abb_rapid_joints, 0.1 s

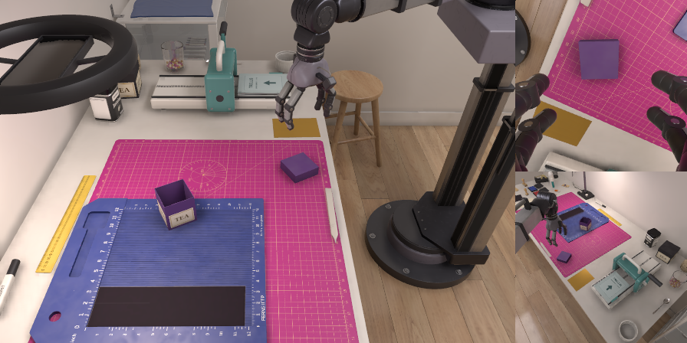R joints -35 102 102 0 -90 4, 613 392 189, 0 0 -100, 86 51 0, 88, tips 18 -52 146, 18 52 147, -18 52 147, -18 -52 147. Torso joints 865. Camera 718 1256 754, 1 -76 -65, -100 -1 0
MoveAbsJ [-34.8,102.2,102.3,0.0,-89.8,4.2], vmax, fine, tool0;
g_MoveTo 88.0;
Set_thumb [18.4,-52.2,146.5];
Set_index [18.4,51.7,146.8];
Set_middle [-18.4,51.7,146.8];
Set_ring [-18.4,-51.8,146.8];
Set_torso [865.3];

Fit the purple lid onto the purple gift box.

g_MoveTo 88.1;
Set_thumb [18.4,-52.3,146.4];
Set_index [18.4,52.1,146.8];
Set_middle [-18.4,52.1,146.8];
Set_ring [-18.4,-52.1,146.8];
Set_torso [860.0];
